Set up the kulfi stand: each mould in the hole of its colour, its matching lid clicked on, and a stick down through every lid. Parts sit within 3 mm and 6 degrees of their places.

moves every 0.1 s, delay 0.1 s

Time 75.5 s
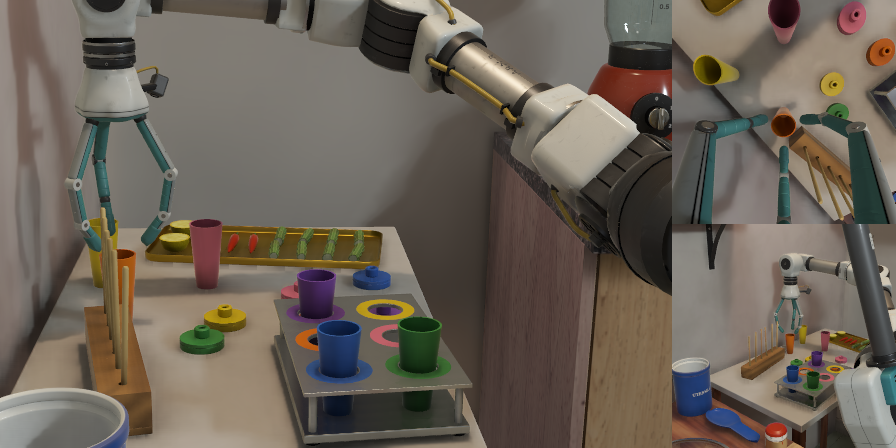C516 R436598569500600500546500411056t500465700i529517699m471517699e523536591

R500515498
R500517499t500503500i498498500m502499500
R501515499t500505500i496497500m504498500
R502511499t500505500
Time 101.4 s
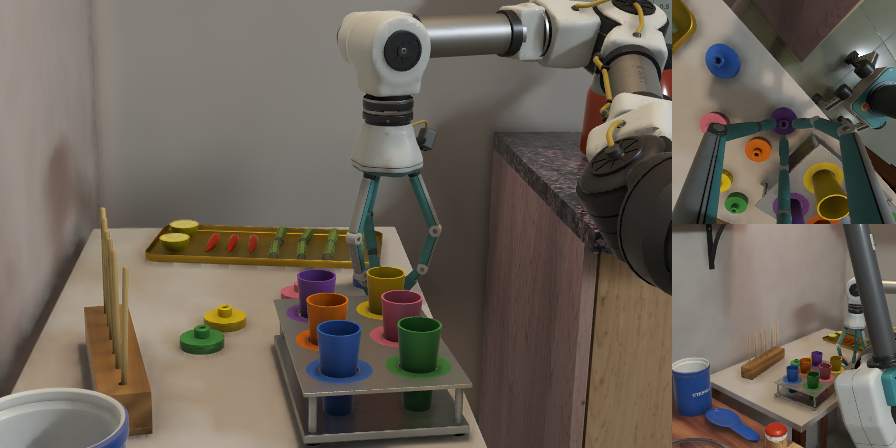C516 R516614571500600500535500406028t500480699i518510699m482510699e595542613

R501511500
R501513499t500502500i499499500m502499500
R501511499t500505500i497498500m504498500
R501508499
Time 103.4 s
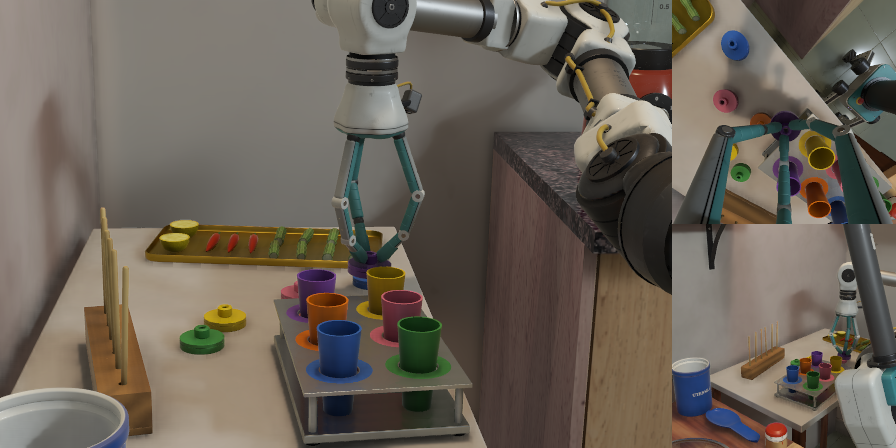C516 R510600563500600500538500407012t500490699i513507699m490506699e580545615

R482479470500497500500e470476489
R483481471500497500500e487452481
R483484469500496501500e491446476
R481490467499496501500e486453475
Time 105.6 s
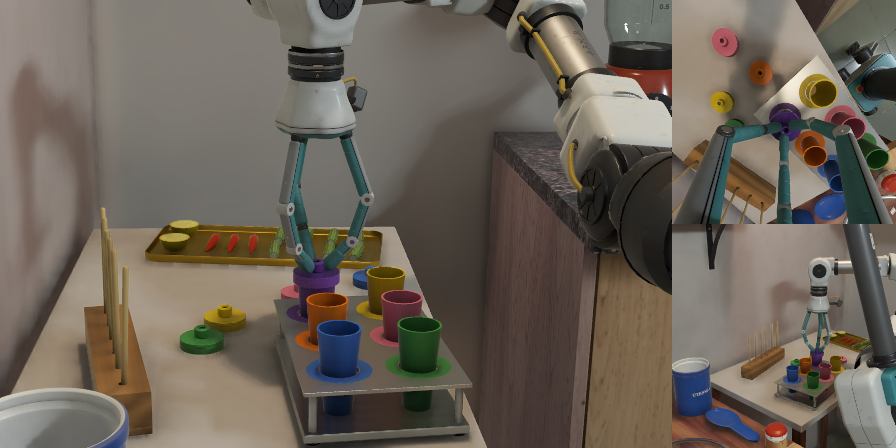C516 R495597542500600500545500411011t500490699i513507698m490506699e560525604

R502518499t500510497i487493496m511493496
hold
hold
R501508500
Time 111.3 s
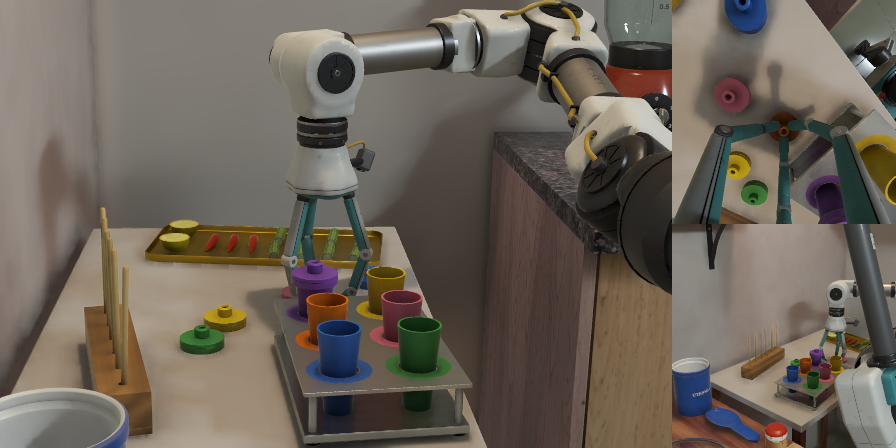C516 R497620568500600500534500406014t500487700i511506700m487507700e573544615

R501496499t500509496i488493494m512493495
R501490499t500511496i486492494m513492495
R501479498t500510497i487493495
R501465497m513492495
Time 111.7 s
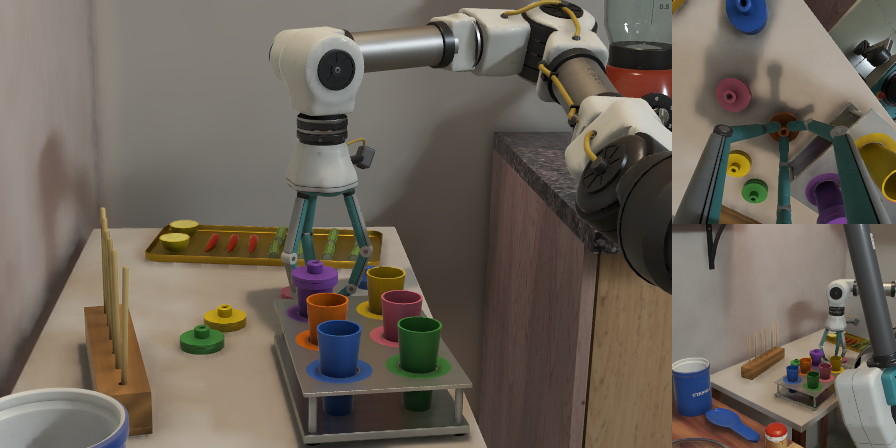C516 R497618568500600500534500406012t500488698i510506699m488507699e573544615

R501453492
R502443487500499500500
R503441477500498500500e489475489
R503445466500497500500e488460482
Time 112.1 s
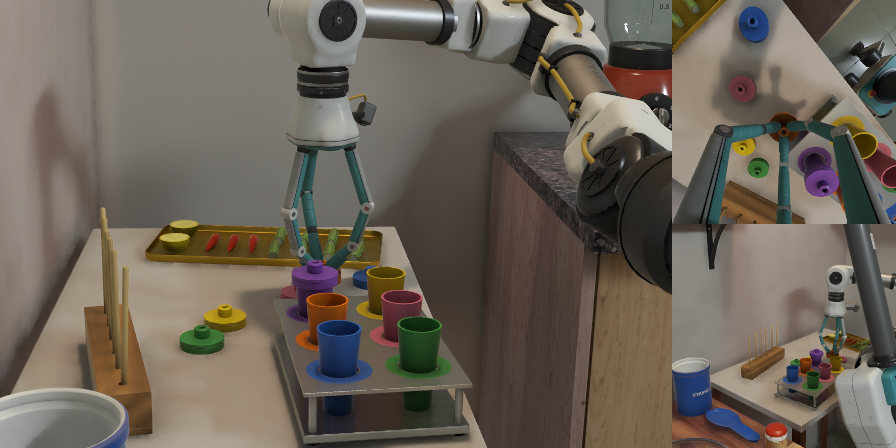C516 R497602566500600500535500406012t500488698i510506699m488507699e572543614

R505455453500496500500
R505469442500496500500
R505483436500495500500
R505493433499495500500e473465472
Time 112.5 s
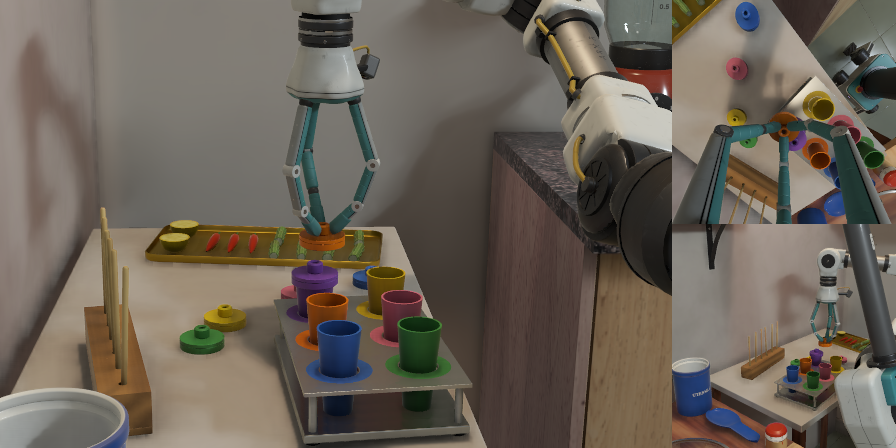C516 R498588550500600501539501408012t500488698i510506699m488507699e567527607

R505501436499495500500e472472474
R505507442499496500500t500508497i487494495m514492495e473478475
R504511455499497500500e479484480
R503513470e485492488
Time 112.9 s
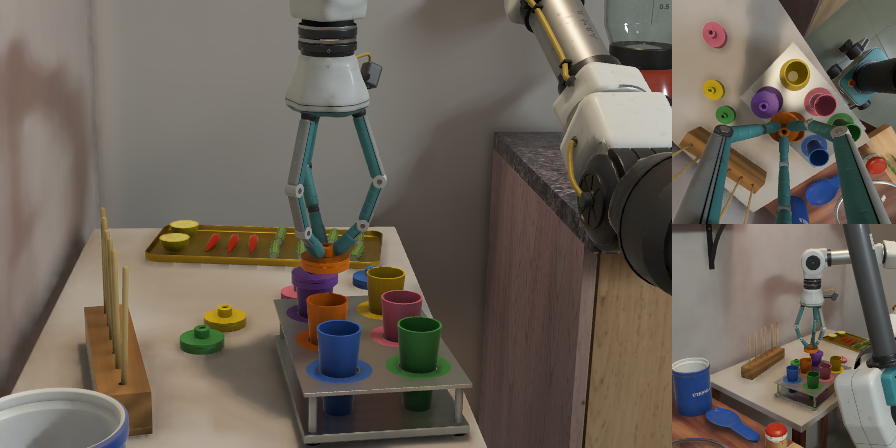C516 R499589528500600501544501410012t500488698i510506699m488507699e558513596

R502510485498499500500e492499497
R502506494e496503502
hold
hold
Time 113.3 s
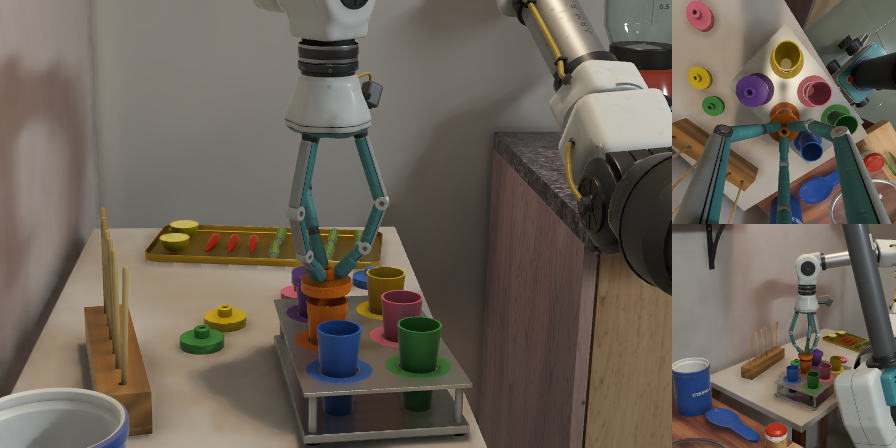C516 R499592523501600500545500411012t500488698i510506699m488507699e554510592

hold
hold
R502501500
R502505500
R502507500
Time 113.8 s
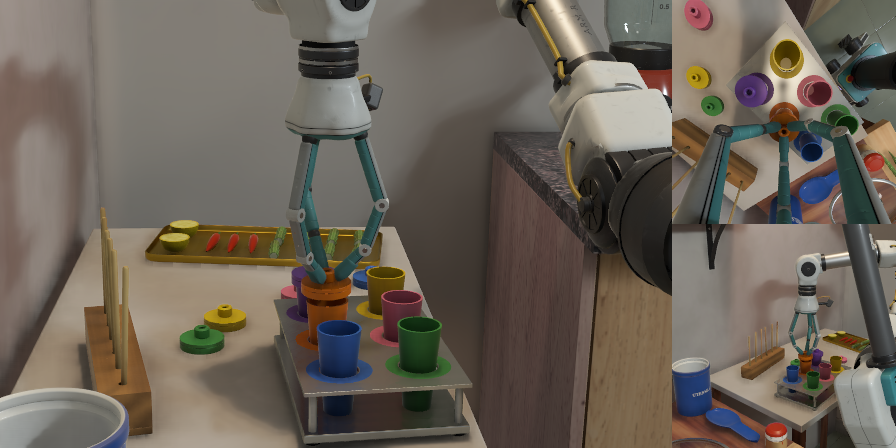C516 R499593523501600500545499411012t500488698i510506699m488507699e554511592

R502509500
R502512499
R502515499
R502517499i487495495
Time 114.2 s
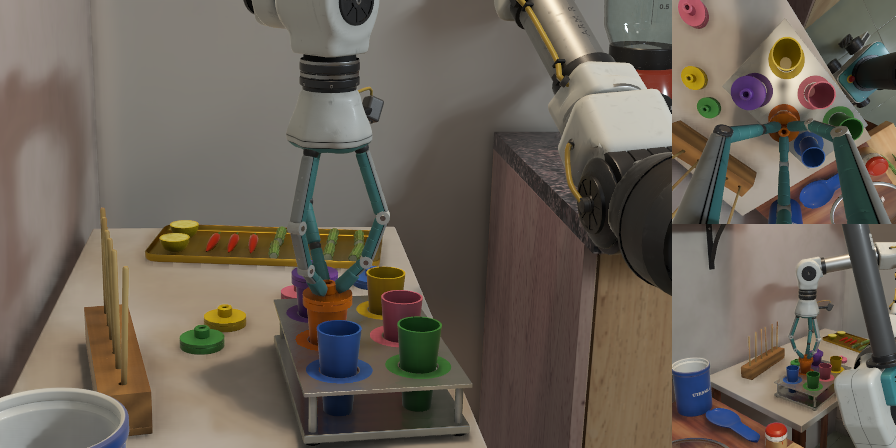C516 R499597523501600500545499411012t500488698i510506699m488507699e554512593

R502518499
R501518500t500509498i488493496m513493496
hold
hold
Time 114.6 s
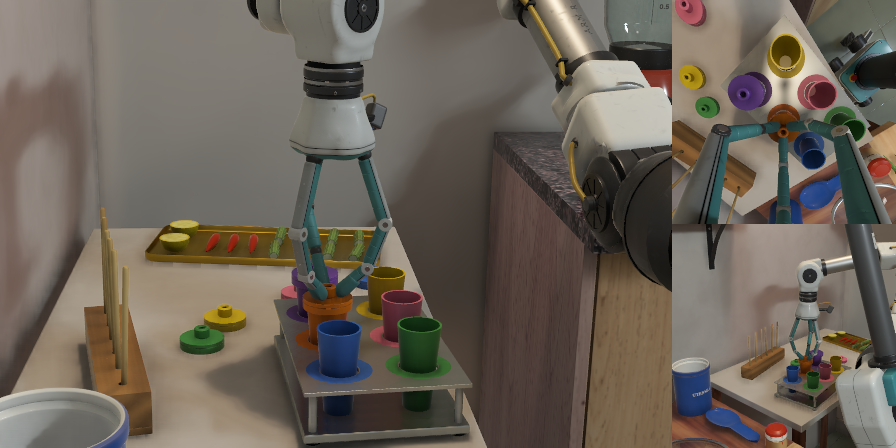C516 R499598523499600500545500411012t500487698i510505697m488506698e553512593

R501517500
R501517500500499499500
hold
R501512500
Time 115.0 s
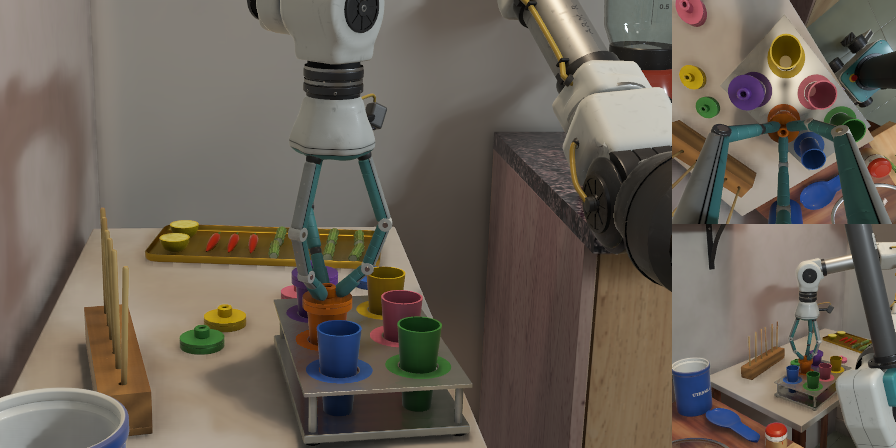C516 R499598523499600500545500411012t500487698i510505697m488506698e553512593

R500504501
R500495501500500499500
R500487500
R502483500
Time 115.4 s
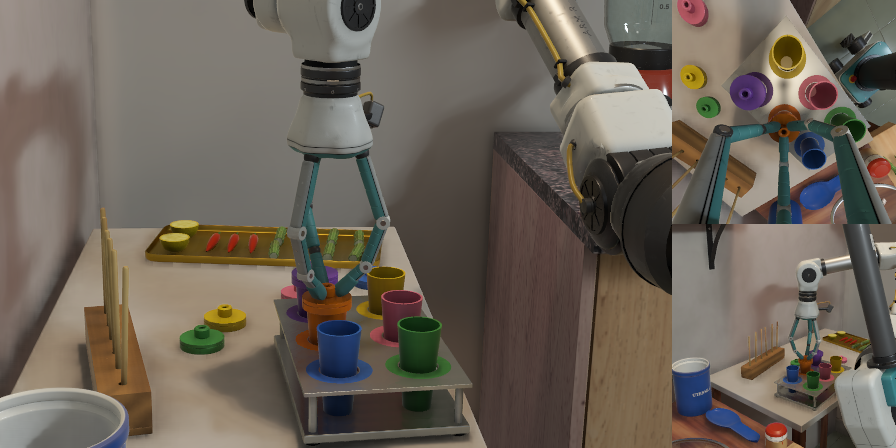C516 R499597523500600500545500411012t500488699i510505698m488507699e553512593

R503486499
hold
hold
hold
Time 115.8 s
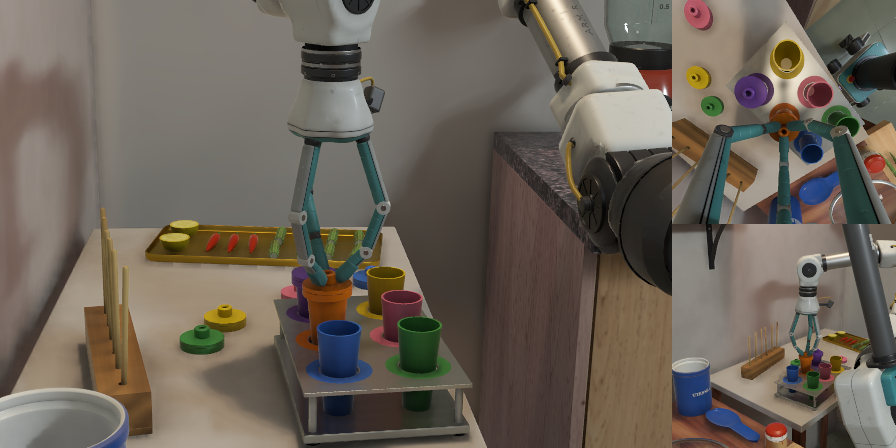C516 R499594523500600500545500411012t500488699i510505699m488507699e555511592

hold
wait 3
Rt500509497i487494495m513492495
hold
hold
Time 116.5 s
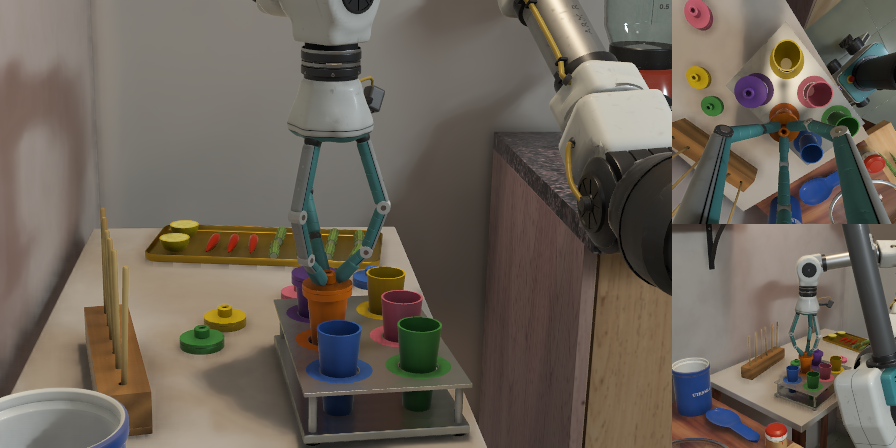C516 R499593523500600500545500411012t500488699i510505699m488507699e555511592

hold
R501504498t500508498i489495496m511493496
R501508497t500506498i491496497m509494497
R501510497
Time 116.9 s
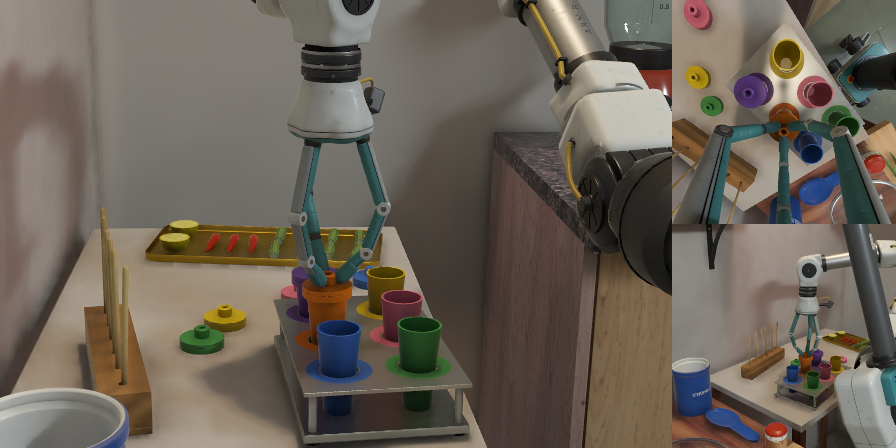C516 R499594523500600500545500411012t500488699i510506699m488507699e555511592

R501509498t500504499i493497498m507496498
R501506499t500502499i498499499m503499499
R501504499t500499500i501500500m500500499
Rt500499500m499501500
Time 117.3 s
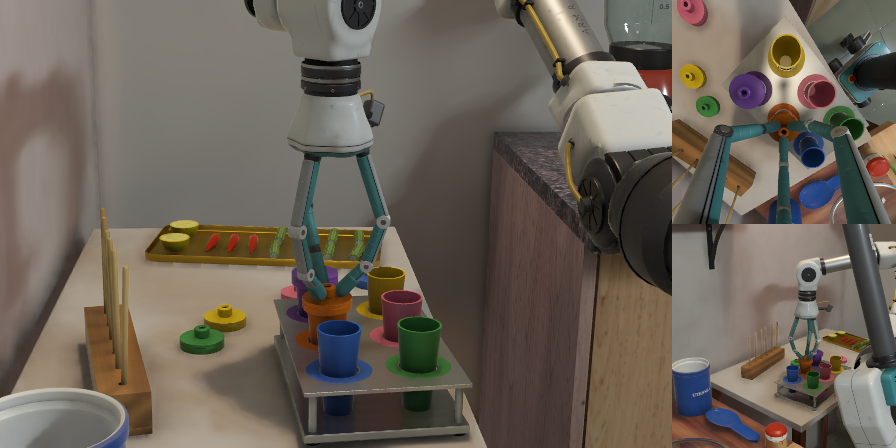C516 R499597522500600500545500411014t500487699i510506699m487507699e554511592

Rt500498500i502501500m498501500
Rt500497500m498501500
Rt500494500i506504500m496502500
Rt500493501i507505501
Rt500493501i508505501m496503500
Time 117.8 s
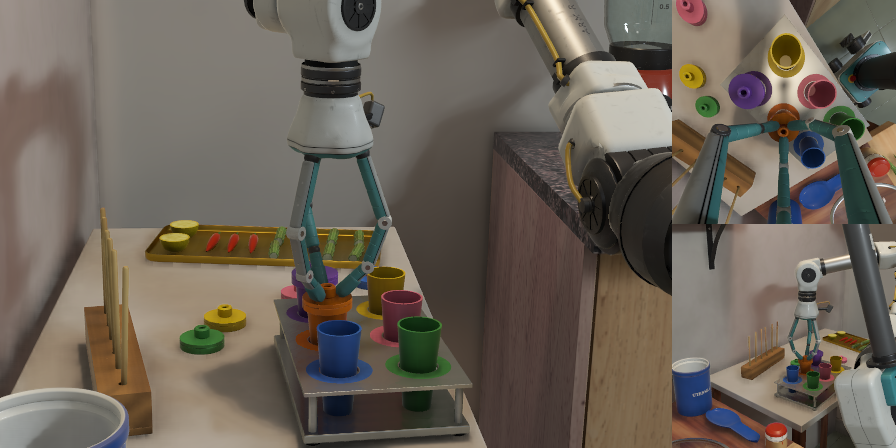C516 R499597522500600500545500411018t500484698i512506698m485508699e553511592

Rt500494501i506504502m497503501
R501495500t500496501i505503501m497503501
R499489501t500500501i500500501m501500500e499504503
R491483507t500507498i493496498m507496498
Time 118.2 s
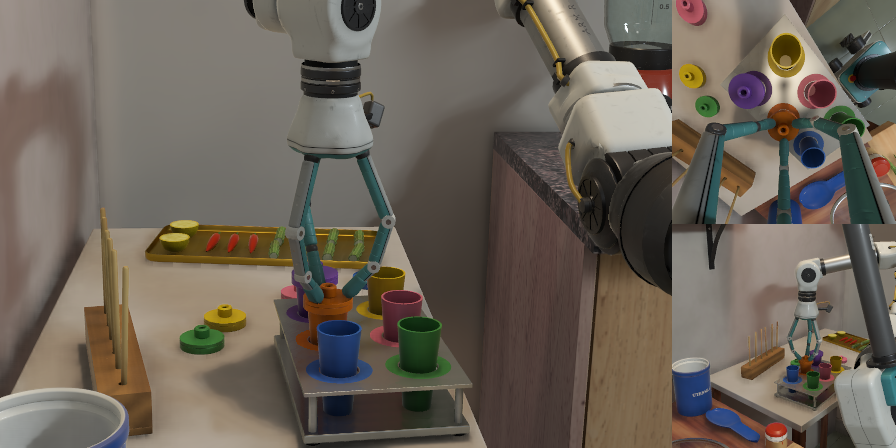C516 R499597522500600500545500411031t500477699i519511699m482511699e554511592

R481482514t500512497i486492496m513492496
R468493524t500500501i500500501m498500501
R458506531t500495502i505503502m494503502
R453519535
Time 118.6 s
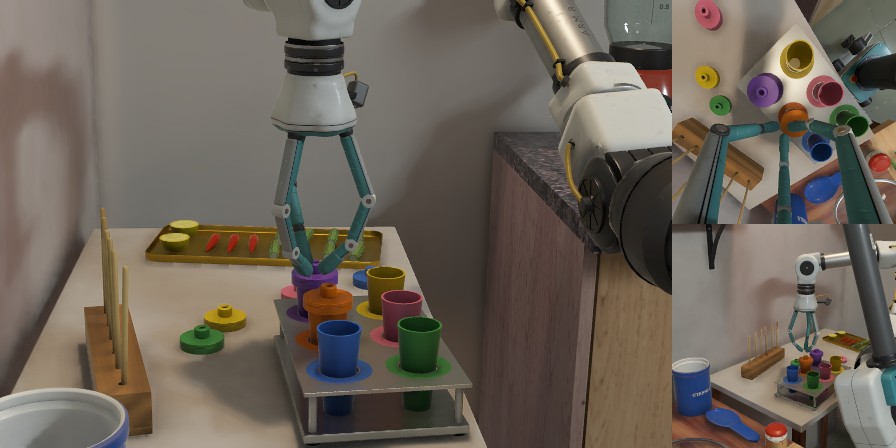C516 R493592527500600500545500411012t500486698i510506697m490506697e553512593

R452525536
R453528536
R454529535
R458531531
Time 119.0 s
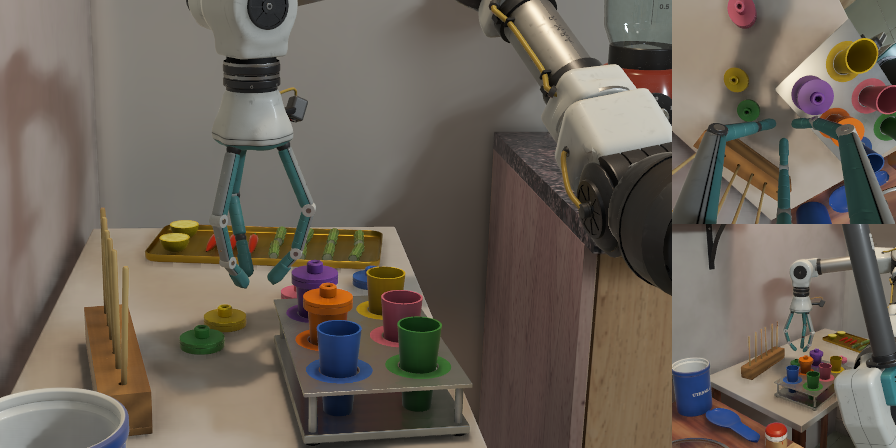C516 R477600539501600499545499411028t500479700i517510700m483510699e547518595

R465531526
R477526517
R488519510
R496510504
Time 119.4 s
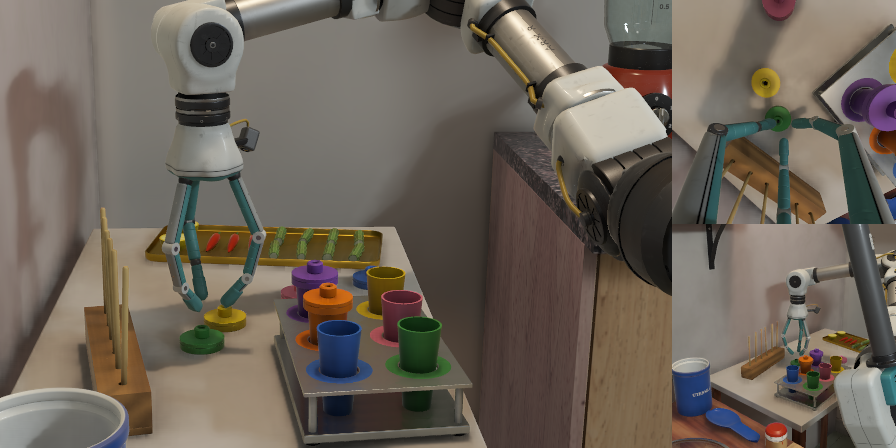C516 R464611549501600500545499411028t500479700i517510700m483510699e540522595

hold
hold
hold
hold
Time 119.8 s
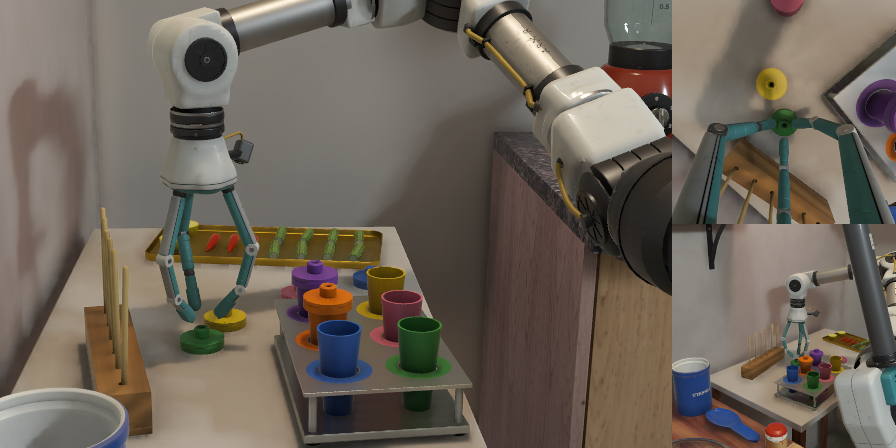C516 R463614551500600500545500411028t500479700i517510700m483510699e539523595

hold
hold
R501498499
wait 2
R501501498e496506501
R501505498
R501510498
R501512499t500504500i498499500m502499500
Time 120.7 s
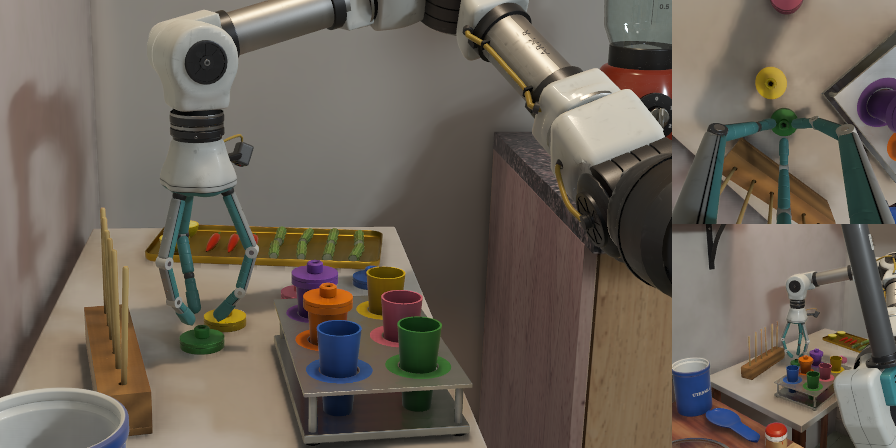C516 R462615550500600500545500411028t500479700i517510700m483510699e539524595

R501510500t500506500i496497500m504498500
R501508500
Rt500506500i496497500m504498500
Rt500506500i495498500m504498500
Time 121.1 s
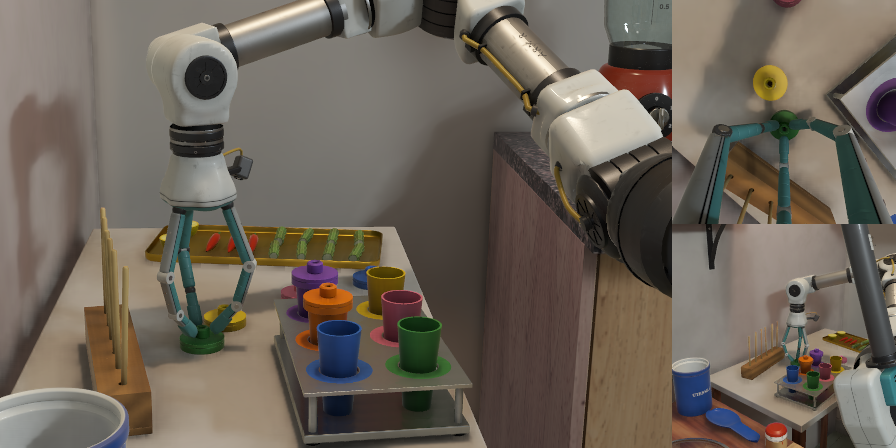C516 R462619550500600500545500411018t500485700i514508700m486508699e538525595

Rt500506500i495498500m504498500
Rt500502499i498499499m501499500
Rt500505498i493495497m506496498
Rt500509496i488492495m512493495
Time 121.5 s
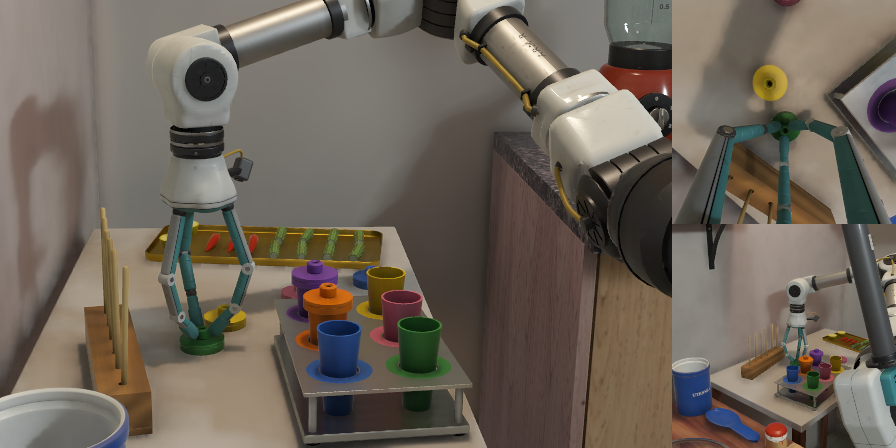C516 R462619550500600500545500411014t500488700i512508700m487507700e538525595

R501496499t500512496i486491494m515492494
R502491499t500511496i486491494
R502481498m513493495
R504470497
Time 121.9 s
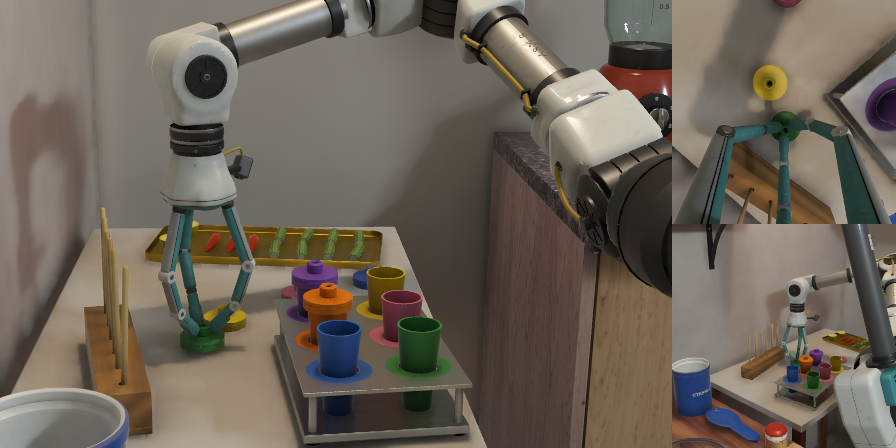C516 R462618550500600500545500411012t500490699i512507700m489506699e538525595

R508458495
R513449490
R521447485
R529450479e515486498
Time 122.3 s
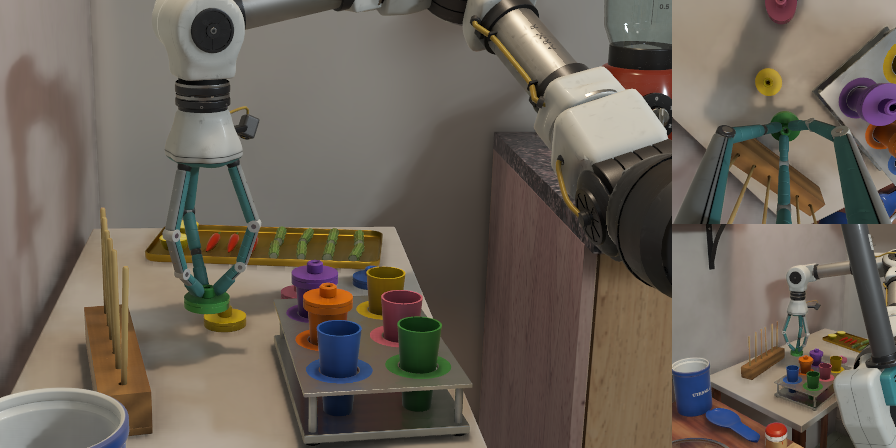C516 R465604548500600500545500411012t500490699i512507700m489506699e541521594

R537458474
R543466470i486490494m514494495
R547476467
R549483464
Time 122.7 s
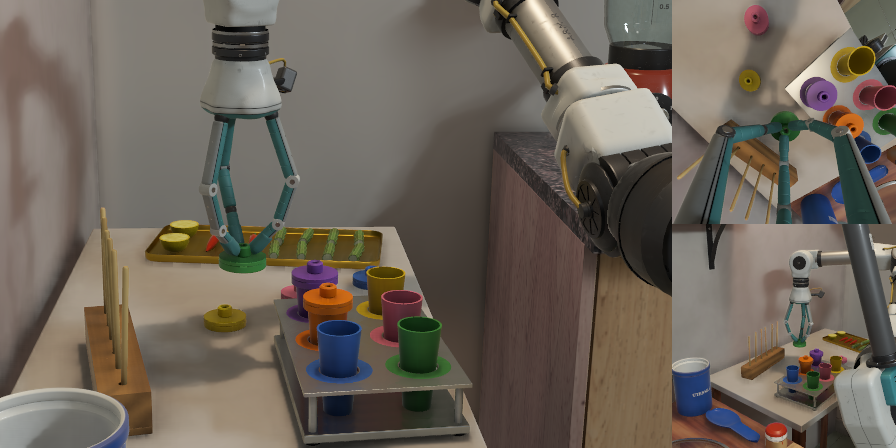C516 R477590539499600500545500411012t500490699i512507700m489507699e548515594

R551490463
R551495463
R552498463
R552499463
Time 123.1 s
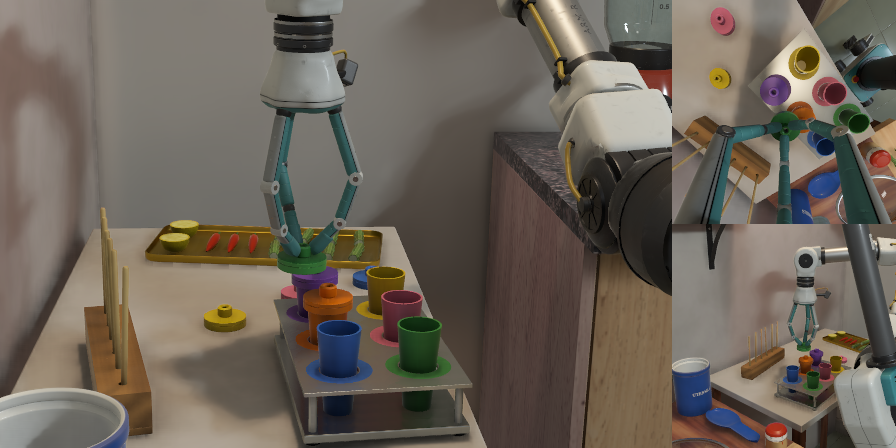C516 R494587526499600500545501411012t500490699i512507700m489507699e555511592

R552500463e508490494
R551501463e507489492
R548504465
R543508470
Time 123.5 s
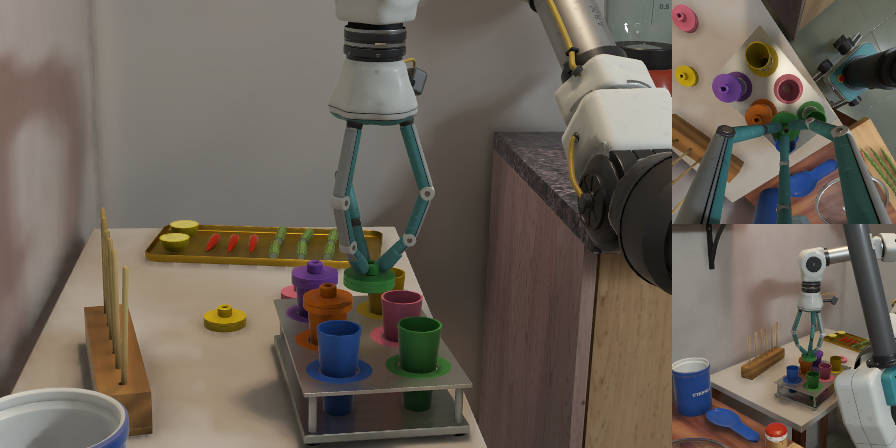C516 R511588513499600500545501411012t500490699i512507700m489507699e559505589

R533511477
R521512485e493501498
R511510492e490506503
hold
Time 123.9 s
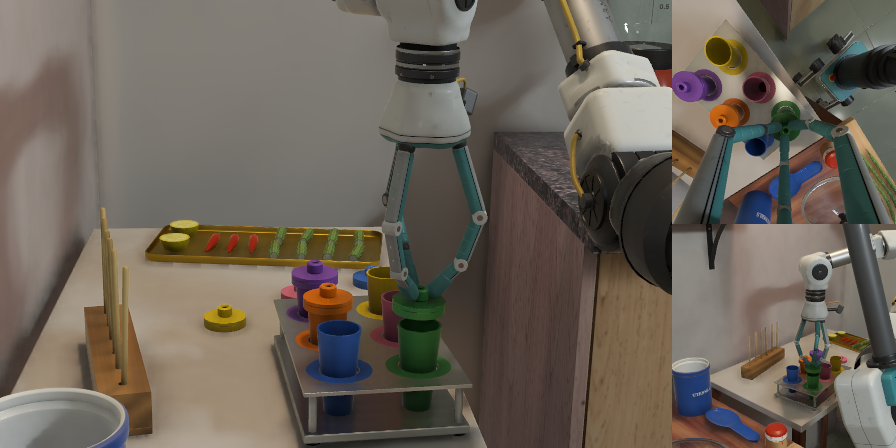C516 R522591506499600500545501411012t500490699i512507700m489507699e560501585

hold
hold
Rt500509497i485492494
hold
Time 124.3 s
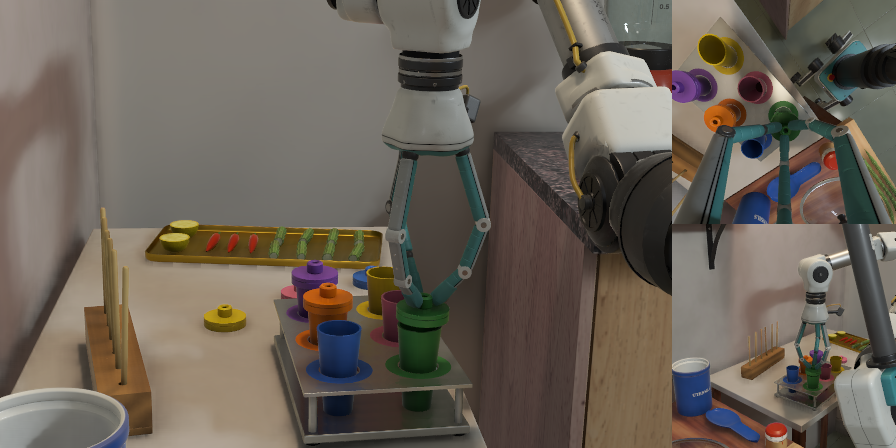C516 R522593505500600500545500411012t500490699i512507700m489507699e558502585

hold
hold
R500502500
R499505501
R500507501
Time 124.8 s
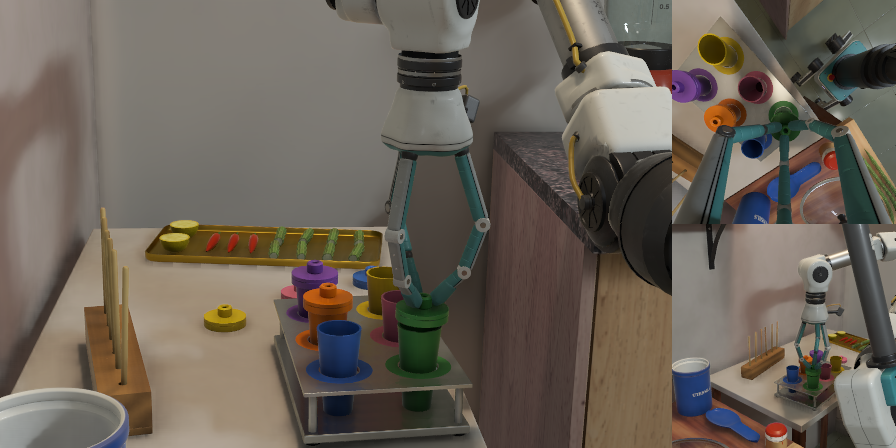C516 R522593505500600500545500411012t500490699i512507700m489507699e558502585

R500509500
R501512499
R502515499
R502517499
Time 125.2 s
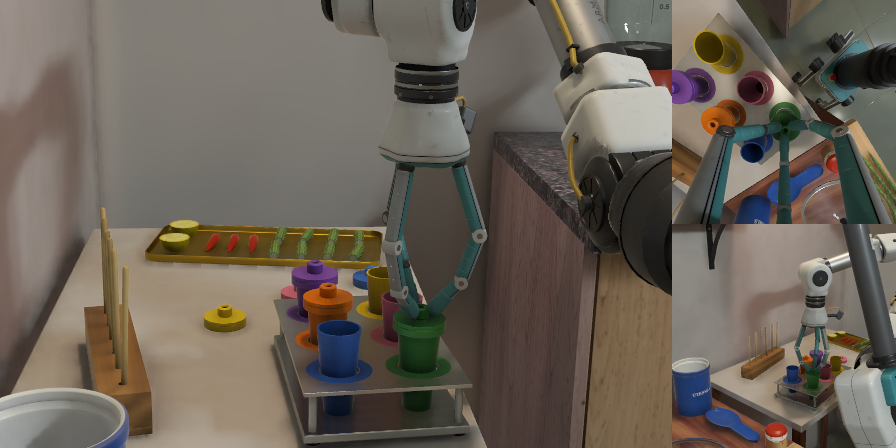C516 R521596506500600500545500411012t500490699i512507700m489507699e557503585

R503519499
R502518499t500510496m512493495
hold
hold
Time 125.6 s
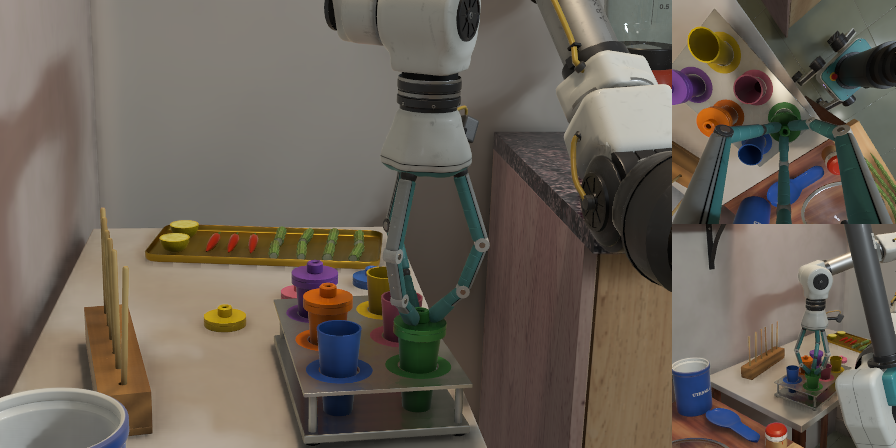C516 R522598505499600500545500411012t500489698i512506698m490505698e556502585

hold
hold
R501508501
R501498501
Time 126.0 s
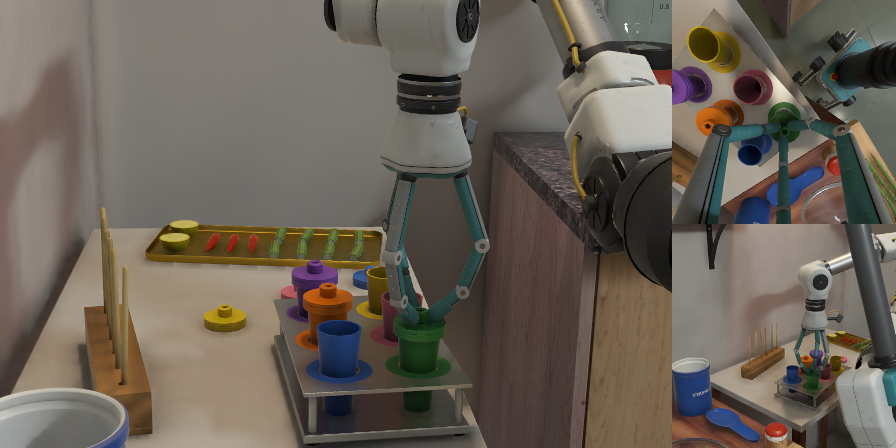C516 R522598505499600500545500411011t500488697i512506697m489505697e556502584

R501490501
R502483500e504504506
R502484499e503503506
hold
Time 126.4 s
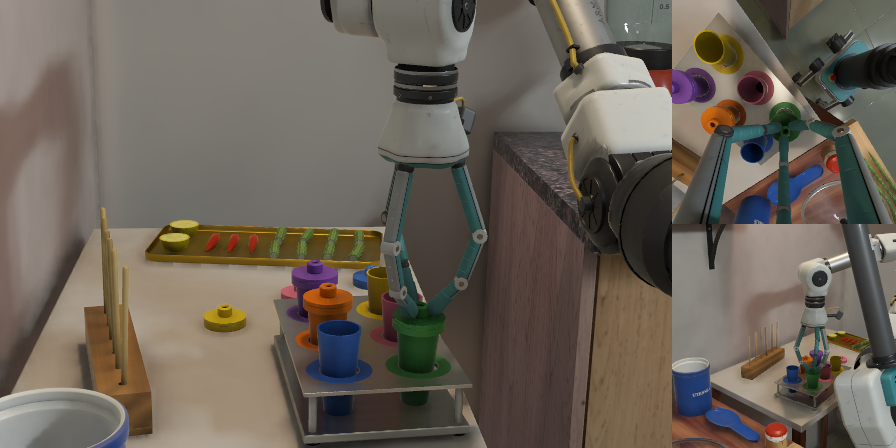C516 R521595506500600500545500411012t500490698i512508699m489506698e557503585

hold
hold
Ri486490494m514493495
hold
hold
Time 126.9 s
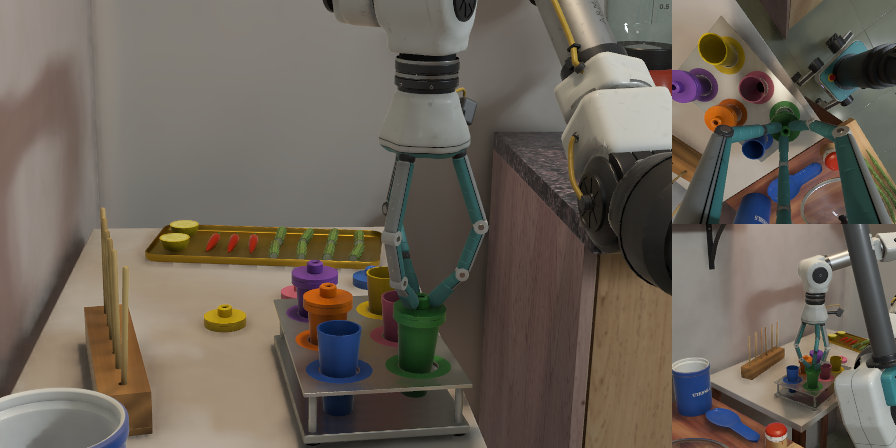C516 R521593506500600500545500411012t500490698i512508699m489506698e558503586

hold
R501500500
hold
hold
hold
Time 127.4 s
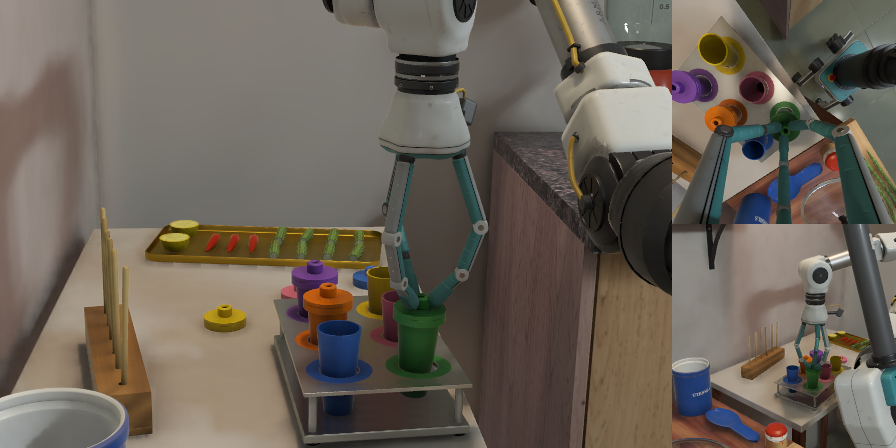C516 R521594506500600500545500411012t500490698i512507699m489506698e558503586

R502503499
R504507499
R504510499
R503509499t500507499i489493496m510495497
R502507499t500502500i496498499m503498499
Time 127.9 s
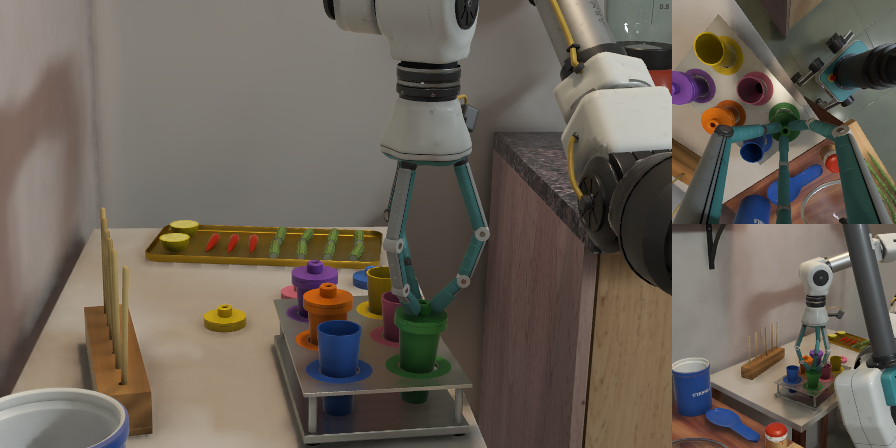C516 R522596506500600500545500411012t500490698i512507699m489506698e557503586

R501504499t500500499i501500500m499500500
Rt500499499i501501500m499501500
Rt500498500i502501500m499501500
Rt500498500i502501500m498502500
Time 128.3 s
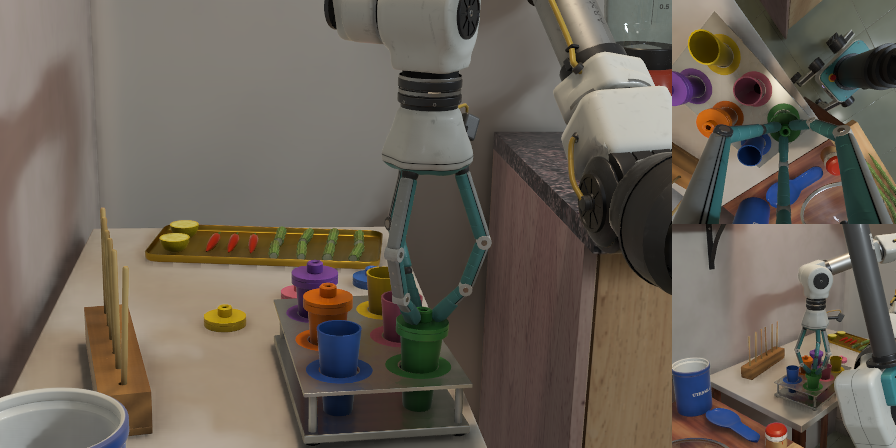C516 R522597506500600500545500411014t500488698i513508699m488506698e557503585

R501501500t500496500i504502500m496503500
Rt500496500i505503500m496503500
Rt500496500i505503501
R501500499i505503501m497502501
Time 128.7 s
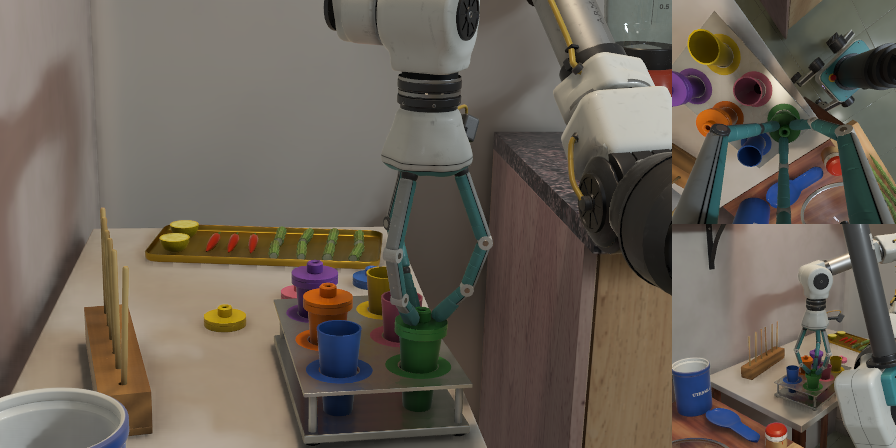C516 R522598506500600500545500411020t500485698i515509698m485508698e557503586

hold
Rt500501500i504502502
R501499499t500498501i500500501m500501501
R501495500t500503500i494496499m505497499
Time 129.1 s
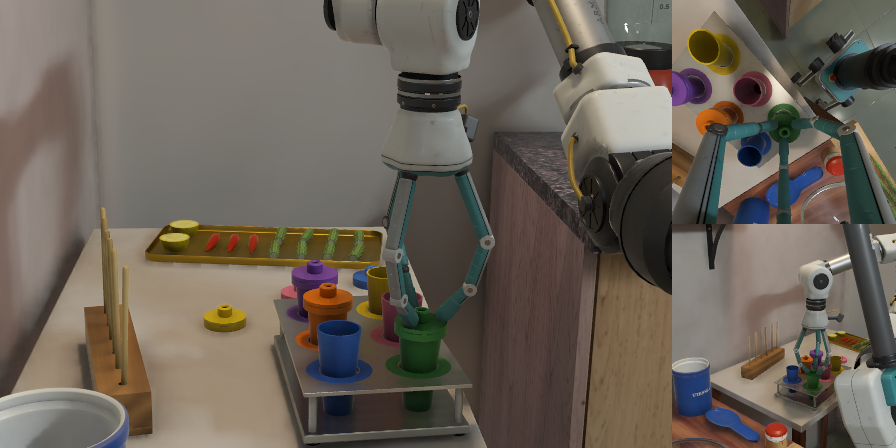C516 R522598506500600500545500411024t500483698i517510698m484509698e557503585

R499489501t500507498i488493496m511494497
R493481508t500497501i501501501m498501501
R486475516i506503502m494504502
R475477528
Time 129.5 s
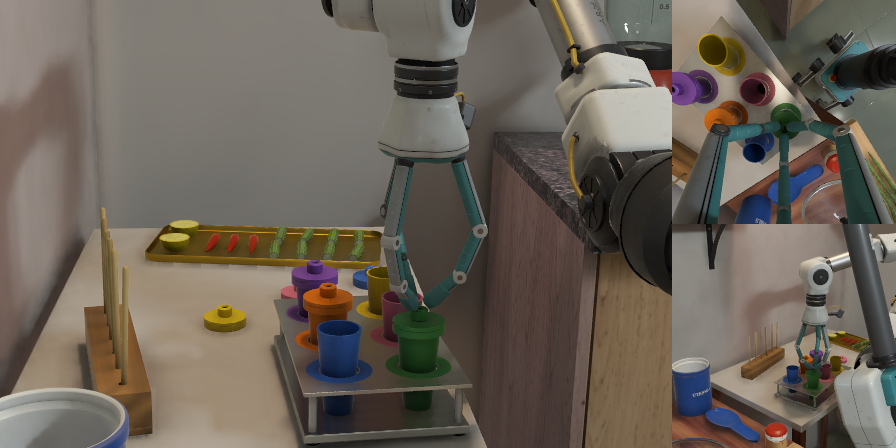C516 R521594507500600500545500411017t500484698i512507698m488507698e558503586

R466483537
R461492543e496531526
R459498546
R459503546
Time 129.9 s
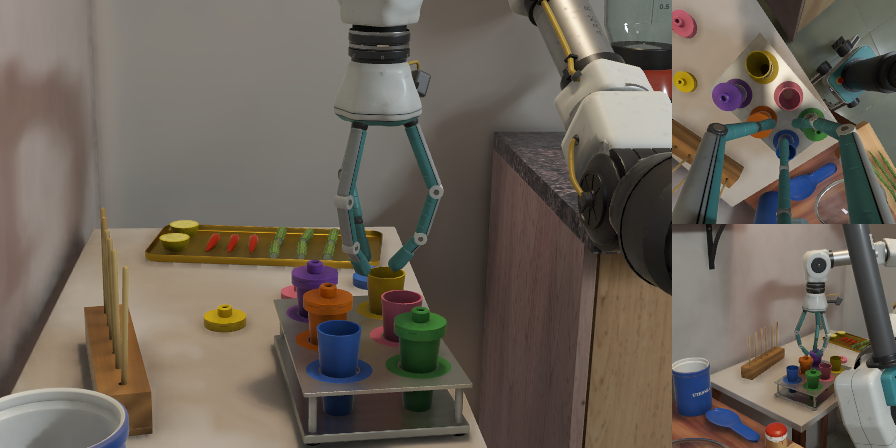C516 R509588520500600499545499411028t500479699i518510699m483510699e559511594

R458504546
R459505546
R459506546
R459508546
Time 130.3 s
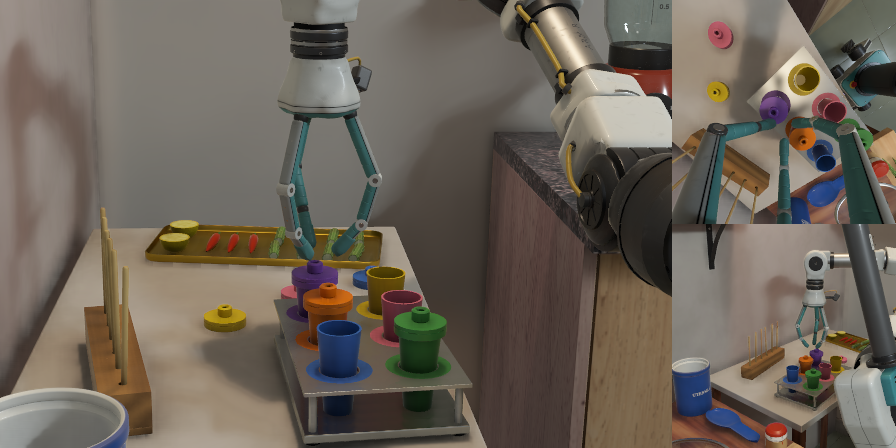C516 R495590537500600499545499411028t500479699i518510699m483510699e558520601

R459510545e489519508
R460514544e487519507
R461518543
R464526541
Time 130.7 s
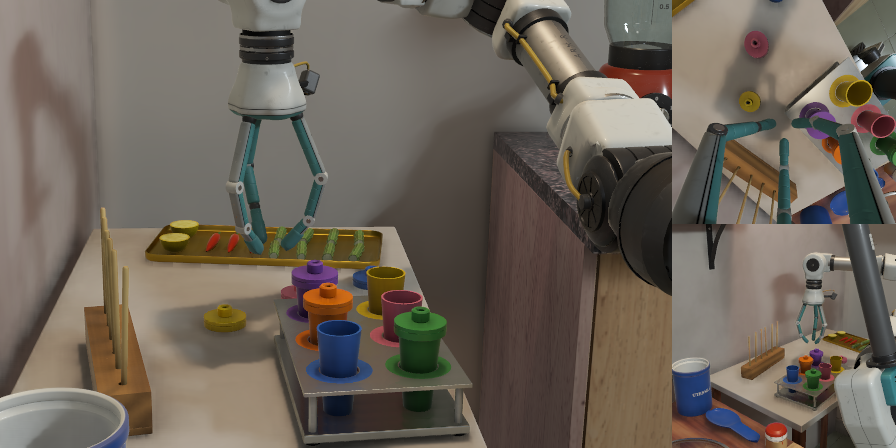C516 R480595553501600499545499411028t500479699i518510699m483510699e555527604

R467532537
R475537528
R483538519
R491532510
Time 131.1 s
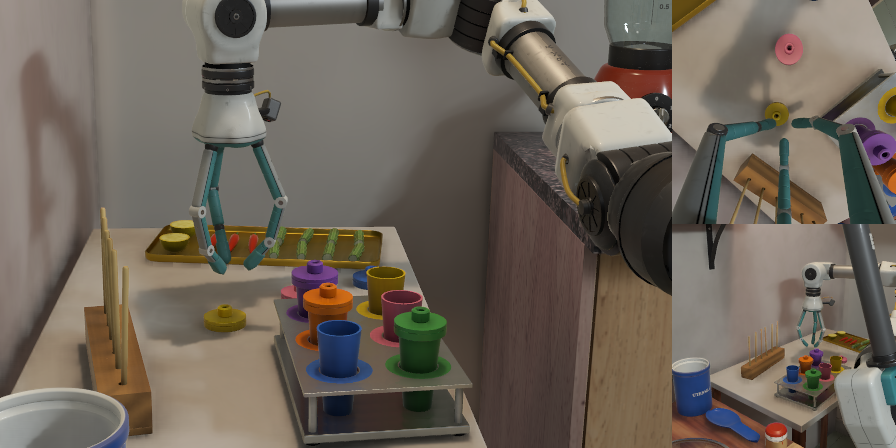C516 R469606566501600499545499411028t500479699i518510699m483510699e550532605

R496522505
R500511501
hold
hold
